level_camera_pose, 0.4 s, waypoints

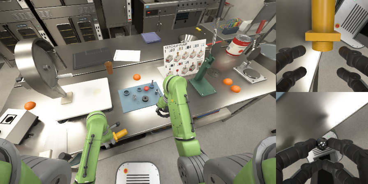R 150 597 297, 0 100 0, 94 0 -33, 14, tips 18 -14 146, 18 15 146, -18 5 146, -18 -6 146. L -176 700 178, 0 100 -1, 51 0 -86, 47, tips 18 32 147, 18 -32 147, -18 -32 146, -18 32 146. Base. Head 0 53. Camera 766, 0 80 60, 100 0 0
R538649324500600500594500467014t500500500i500500500m500500500r500500500 L456675295500600499551500414047t500500500i500500500m500500500r500500500 B500500500 E500500

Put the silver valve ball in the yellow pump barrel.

R538649324500600500594500467000t500511495i500483493m500485493r500515493 L456683295500600500552500415048
